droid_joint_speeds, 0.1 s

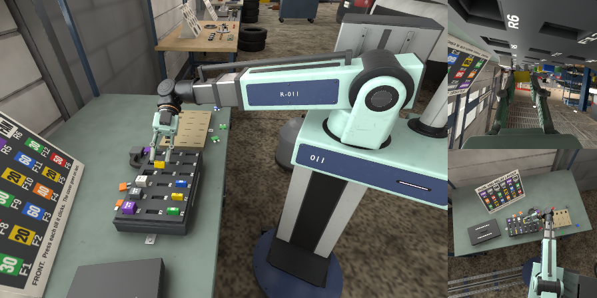R joints 85 78 52 52 58 -100 58, 278 -471 113, 81 34 -47, -47 86 -18, 28. Torso joints 709. Base. Camera 646 -88 537, -71 -35 -62, -44 90 0

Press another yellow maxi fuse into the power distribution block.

[0.04, -0.07, -0.002, -0.002, 0.04, -0.02, 0.19, 0.75, 0.000, 0.000, 0.000, 0.00]
